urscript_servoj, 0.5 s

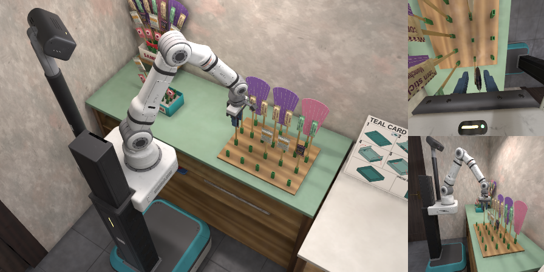R joints 34 26 119 0 35 57, 438 -250 205, 0 0 -100, -100 1 0, 35. Torso joints 594. Base. Camera -595 -819 1566, 50 37 -78, 54 -84 -5
servoj([0.5861, 0.4494, 2.0764, 0.0064, 0.6139, 0.9900])
rq_move(173)
set_torso([0.594])
set_base([0.000, 0.000, 0.0000])

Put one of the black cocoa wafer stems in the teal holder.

servoj([0.5860, 0.4550, 2.0778, 0.0065, 0.6065, 0.9900])
rq_move(231)
set_base([0.000, 0.000, 0.0005])
